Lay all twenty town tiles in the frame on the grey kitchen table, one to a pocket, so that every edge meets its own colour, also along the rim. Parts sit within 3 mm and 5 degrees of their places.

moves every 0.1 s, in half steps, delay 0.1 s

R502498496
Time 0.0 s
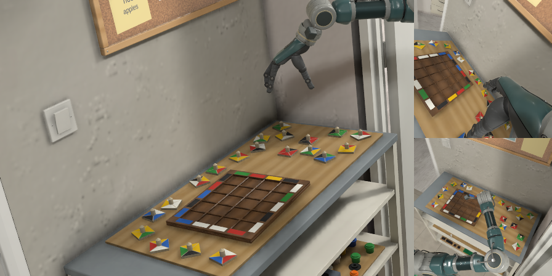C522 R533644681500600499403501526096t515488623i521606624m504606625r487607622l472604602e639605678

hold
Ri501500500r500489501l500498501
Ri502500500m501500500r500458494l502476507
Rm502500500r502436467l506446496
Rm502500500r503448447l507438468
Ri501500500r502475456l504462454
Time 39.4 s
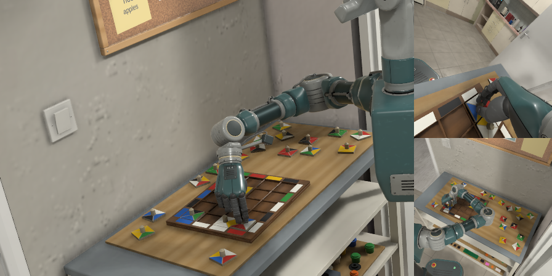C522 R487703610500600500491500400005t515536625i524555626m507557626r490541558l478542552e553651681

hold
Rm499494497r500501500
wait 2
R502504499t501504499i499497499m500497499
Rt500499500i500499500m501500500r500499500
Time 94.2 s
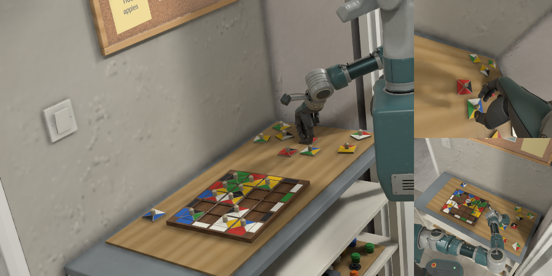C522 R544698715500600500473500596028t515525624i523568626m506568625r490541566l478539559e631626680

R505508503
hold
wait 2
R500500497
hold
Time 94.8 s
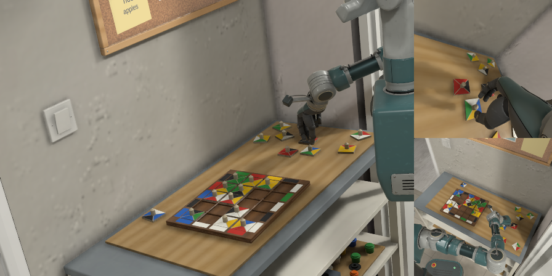C522 R545700716500600500474500597028t515525624i523568626m506568625r490541566l478539559e632626680

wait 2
R500512497t500505500i500495500m500495500
R499524498
R499528498i500494500m500495500
R502524499t500504500i500494500m500495500
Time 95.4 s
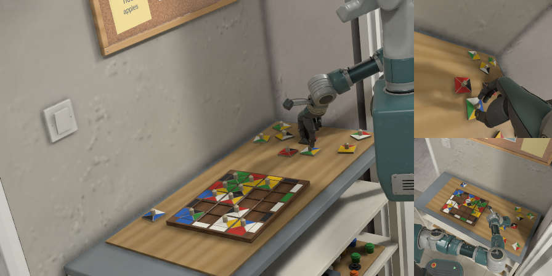C522 R545704716500600500474500596019t515529624i523564626m506563625r490541566l478539559e631626681

R500514497t500504500i500494500m500495500
R500506497i500494500m500495500
Rt500504500i500494500m500495500
Rt500504500i500494500m500495500
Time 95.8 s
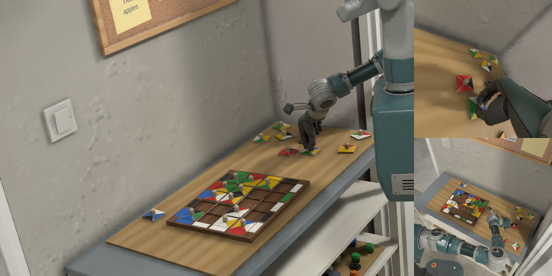C522 R545706716500600500474500596010t515533624i524557626m506558625r490541566l478539559e630627681

Rt500502500i500494499m500495500
Rt500502499i500498499m500499499
R500496497t500508497i499497498m500498498r500500498l501500498
R499480496r500500497
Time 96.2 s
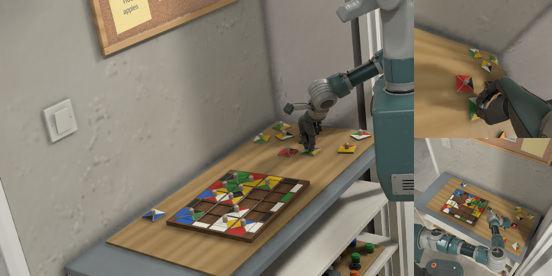C522 R545706716500600500474500596007t515533625i524554626m506556626r490541566l478539559e630627681

R497462492500498500500t501508498i499496499m500497499l501500497
R491450479502486499500m500496499r500500497
R483450465502468499500r500500497l501500498
R472458445500446500500m500495498l500500498e528496483
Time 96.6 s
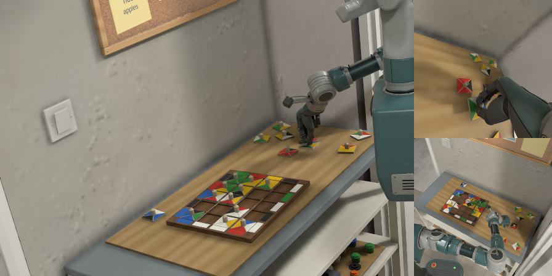C522 R543698713500600500467500595005t515535624i524554626m506556626r490541562l479539556e632626680

R464470432498426501500r500500497l500500498e525496483
R459482418500410500500e516492488
R454492409501400502500m499496498r500501498l500501498e508488494
R452498406501396502500e492492503
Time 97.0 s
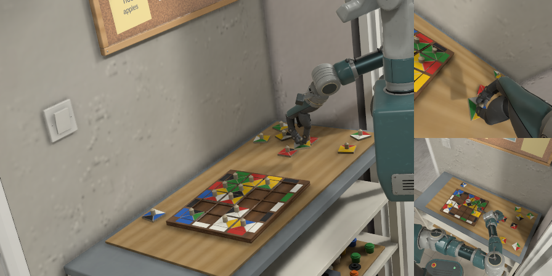C522 R535693696501600500417500556005t515534624i524554626m506556626r490541559l479540554e636624677

R451500409498398501500e478500514
R451500411498400501500r500501499l500501499e463512524
R451498411498400501500e451524531
R450500407498396501500
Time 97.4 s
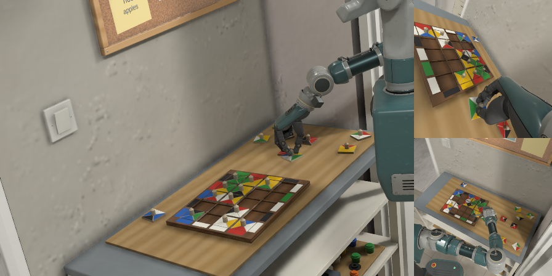C522 R526693678501600500401501487005t515535624i524553626m506556625r490542558l478541552e629626681

R449500405498394501500
R450500404501394502500
R450500404501394502500
R450500404500394500500
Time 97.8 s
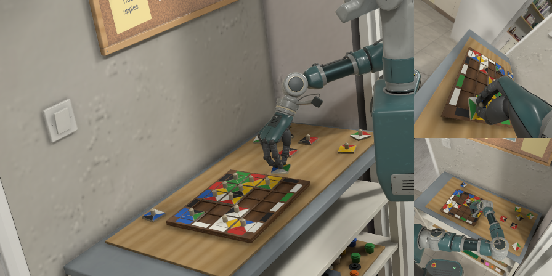C522 R516693659500600501437500422005t515535624i524553626m506556625r490542558l478541552e609634689

R452500406500394500500
R455502411500400500500e356538504
R461504418500410500500e367526492
R469512435500428500500
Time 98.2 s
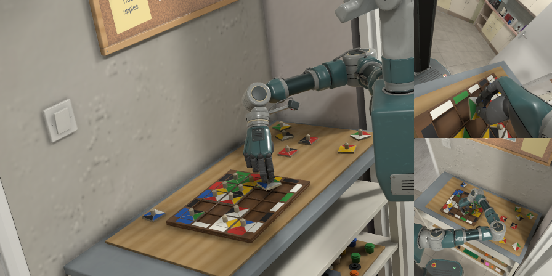C522 R507694642500600500496500400005t515535624i524553626m506556625r490542558l478541552e586641691

R477522452500446500500
R487528470500466500500
R495528484500484500500
R501520492
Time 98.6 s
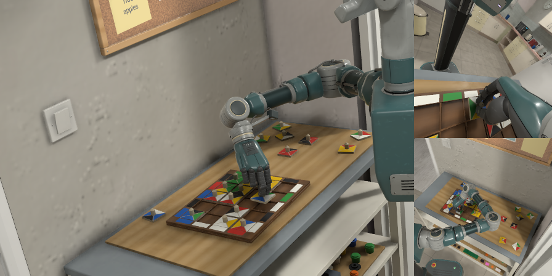C522 R502698634500600500530500405005t515535624i524553626m506556625r490542558l478541552e567645687

R502510496
R500502497501500502500
hold
hold
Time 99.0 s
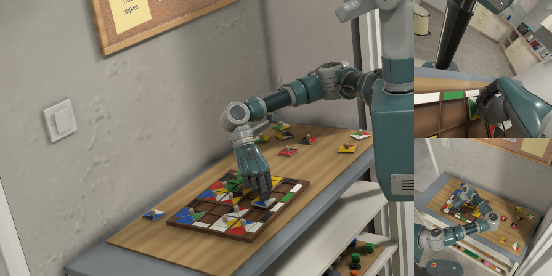C522 R502700633500600500531500405005t515535624i524553626m506556625r490542558l478541552e566646687

hold
R503504498500496500500
R505512496500492500500
R503516498500492500500
R502516499
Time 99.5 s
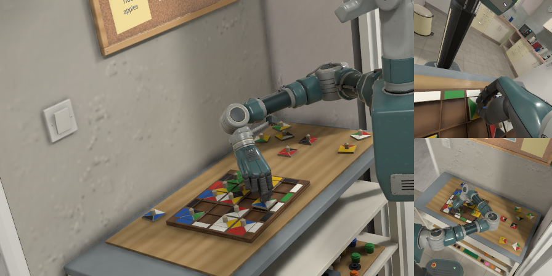C522 R503702633500600500535500406005t515535624i524553626m506556625r490542558l478541552e566647687

R502512499
hold
R500502497
hold
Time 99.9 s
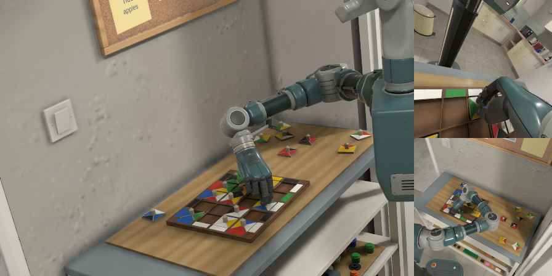C522 R503704633500600500535500406005t516535624i524554626m506556625r490542558l478541552e565648687

hold
R502502499t501505499i499497499m500497499
R502504499t500502500i500499500m500499500
Rt500499500i500501500m500501500
R502498499t500499500i500501500m500501500
R502482499500502500500t500498500i500502500m500502500
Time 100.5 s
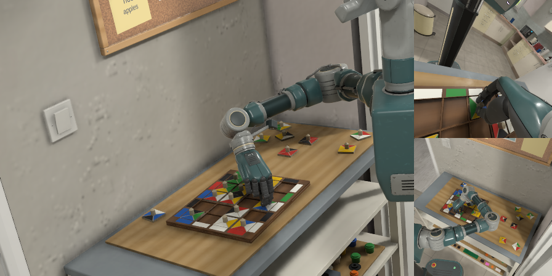C522 R503705633500600500535500406006t516534625i524554626m506556626r490542558l478541552e565648687

R502466503500506500500t500498500i500503500m500503500
R508458519500512500500t500494500i500507500m500507500r500500501l500500501
R515464542500520500500t500491500i499513500m500510500r500499504
R523476571500530500500t500493500l501498505
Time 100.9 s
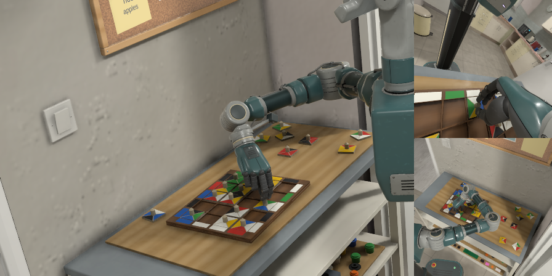C522 R503699635500600500531500405013t516531624i524558626m506560626r490542558l478541552e568646687

R531486595500538500500t499497500r500500504l501498505e585472517
R535494612500544500500r500501503l500500503
R538496620500546500500r500500502l500500503
R539500624502546499500r500500502
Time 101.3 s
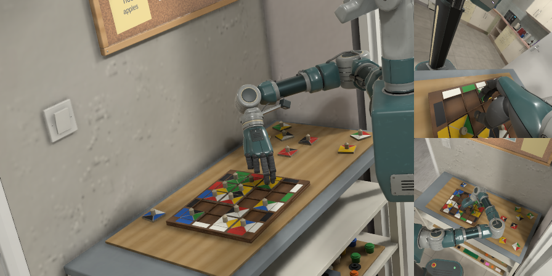C522 R509696654500600499506500400029t515525624i523569626m506568626r490541563l479539557e584641691

R539500624503546500500
R537498626501548502500m501500500r500499501
R539498624500548500500r500499501
R539498624502546499500
